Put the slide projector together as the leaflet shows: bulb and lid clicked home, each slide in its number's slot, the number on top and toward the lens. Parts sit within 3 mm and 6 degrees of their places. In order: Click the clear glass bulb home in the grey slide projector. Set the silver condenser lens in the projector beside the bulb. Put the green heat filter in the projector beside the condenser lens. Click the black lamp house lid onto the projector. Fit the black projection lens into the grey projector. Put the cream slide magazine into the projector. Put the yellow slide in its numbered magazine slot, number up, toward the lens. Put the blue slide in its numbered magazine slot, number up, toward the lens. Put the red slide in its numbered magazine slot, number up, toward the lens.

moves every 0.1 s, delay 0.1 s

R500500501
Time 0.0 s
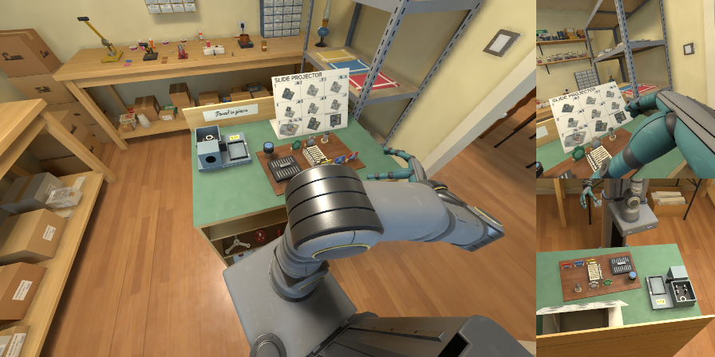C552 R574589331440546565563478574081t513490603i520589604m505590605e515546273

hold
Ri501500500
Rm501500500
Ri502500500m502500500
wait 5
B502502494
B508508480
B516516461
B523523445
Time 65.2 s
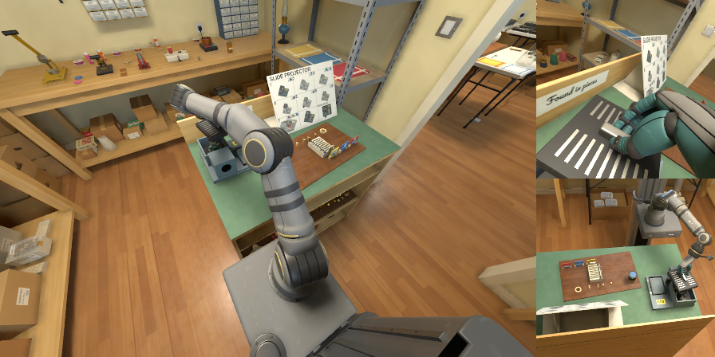C552 R444609405476592532578499563009t513529605i521550605m506551605e499566320

R478531502501513500500
R490528501501508500500
R497524501501505500500
R499517501
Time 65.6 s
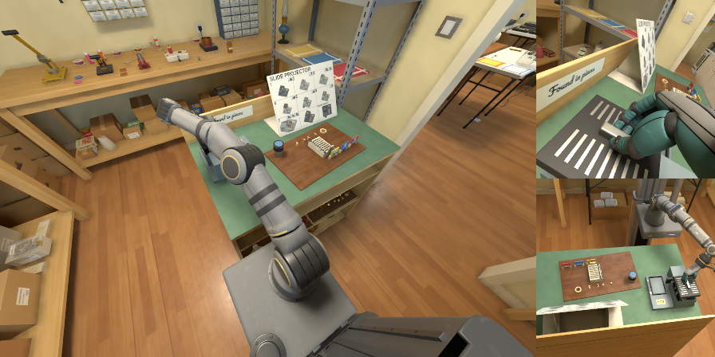C552 R436619406482592536587498550009t513529605i521550605m506551605e484581323

hold
hold
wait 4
R502498500
hold
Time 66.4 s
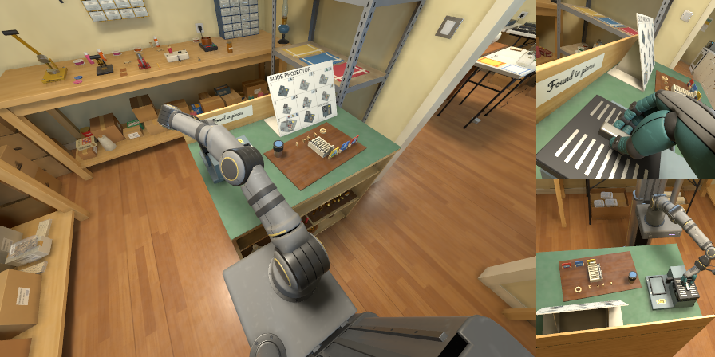C552 R436623406482591536587497549009t513529605i521550605m506551605e483583323

hold
hold
R502503500499501501500
R503507500498502502500
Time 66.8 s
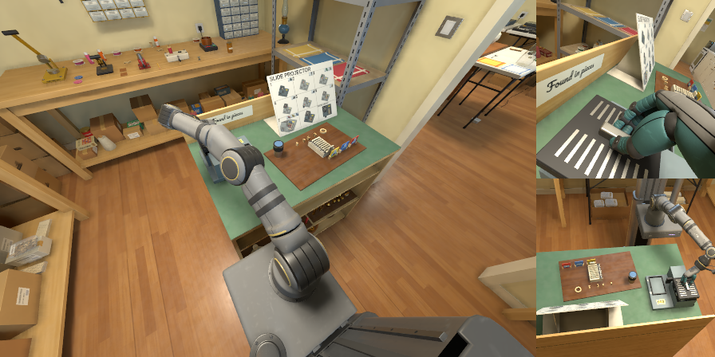C552 R436623406482591536587497549009t513529605i521550605m506551605e483582323

R503509500
R502508500498501501500
R501506500
R501506500t504518493
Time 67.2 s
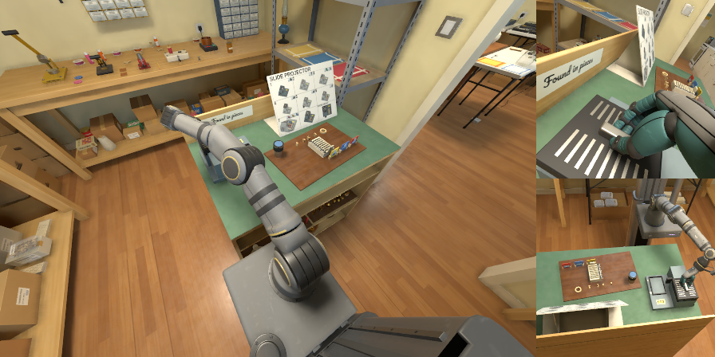C552 R437626406482592535588500547009t513529605i521550605m506551605e484583324

R501505500
R501504500
hold
hold
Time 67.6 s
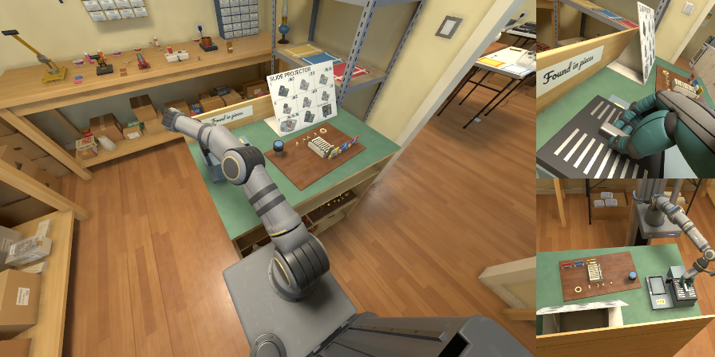C552 R437627406482592534588500547009t514529605i521550605m506550605e484583324

hold
hold
R501503500t503522491i497488496m499491496
R501506500t503523491
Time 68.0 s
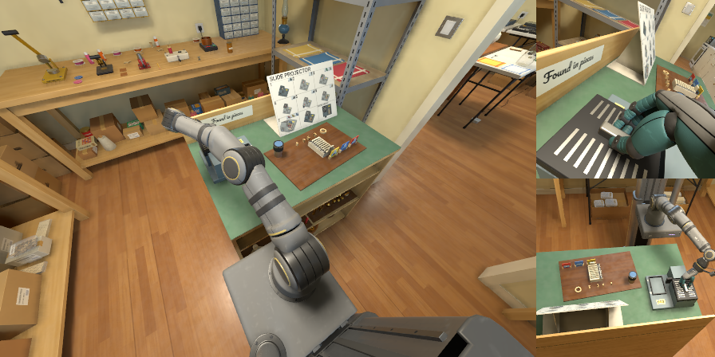C552 R437628406482592534588500547009t514529605i521550605m506550605e484583324

R501508500t503523490i497488495
R501510500
hold
hold
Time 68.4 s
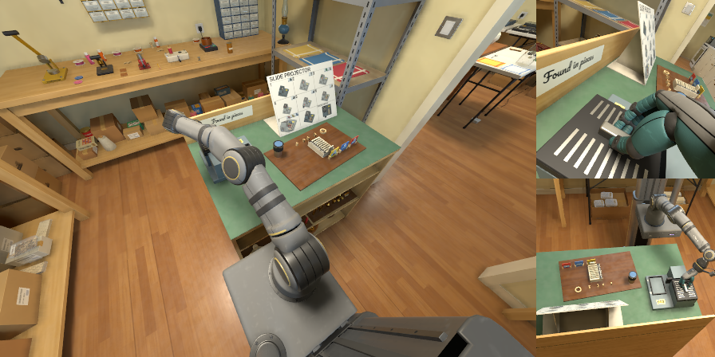C552 R437628406481592535588500547008t514529605i520550605m506550604e484583325

hold
R501505500t501523490i498490496
R501502500
R501499500
R501496499
R501496499
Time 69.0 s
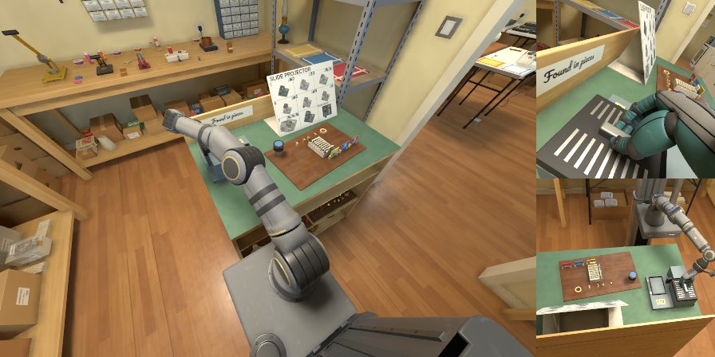C552 R437628406481592534588500547008t513529605i519550605m506550605e484583324

hold
Ri499488496m499490495
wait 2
Rt501512496i498494498m499495498
Rt499500500i499500500m500500501
Rt500499500i499501500m500501500
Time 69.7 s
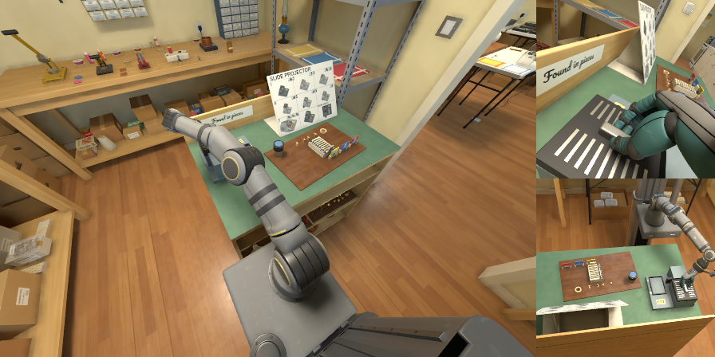C552 R437628406482592534588500547009t513529605i520551606m506551605e484583324

Rt500499500i500502500m500502500
Rt500499499i500502499m500502499
Rt500498499i500503499m500503499
Rt500492500i500506500m500506500
